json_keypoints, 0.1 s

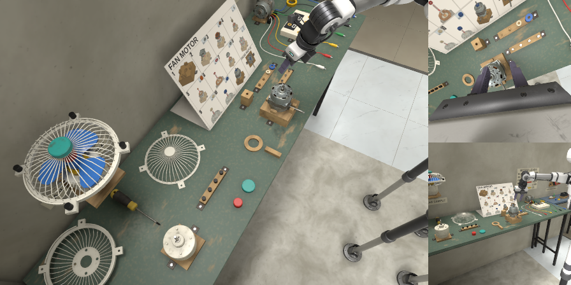R 754 26 192, 32 1 -95, -25 -96 -9, 44. Base. Camera 548 732 913, 31 -39 -87, -84 -53 -6
{"arm": {"points": [715.4, 24.8, 305.9, 762.3, 56.2, 195.3, 746.5, -5.1, 189.5]}, "base": [0.0, 0.0, 0.000]}

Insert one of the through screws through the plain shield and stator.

{"arm": {"points": [744.8, 9.1, 306.0, 775.7, 23.3, 189.2, 756.0, -11.4, 186.6]}}
